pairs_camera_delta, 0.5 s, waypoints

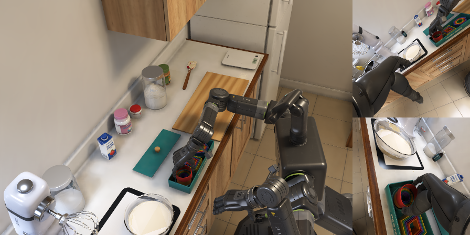R 33 243 1577, 7 72 69, -94 28 -21, 47, tips 15 5 125, 15 89 126, 7 45 62, -10 43 56, -22 42 51. L 197 313 1178, 6 72 69, 90 26 -35, 96, tips 15 12 123, 21 -106 124, 4 -106 125, -13 -107 122, -28 -104 102. Base. Camera 1331, -6 -72 -69

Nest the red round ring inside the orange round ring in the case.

R: position x=+1 y=+10 z=+9 grip=-15 thumb thumb_x=+1 thumb_y=+15 thumb_z=+0 index index_x=+1 index_y=-14 index_z=+0 middle middle_x=+0 middle_y=+0 middle_z=+0 ring ring_x=+0 ring_y=-1 ring_z=+0 little little_x=+1 little_y=+0 little_z=+0 | L: position x=+0 y=+0 z=+0 | base forward=+0 left=+0 turn_left=+0.0
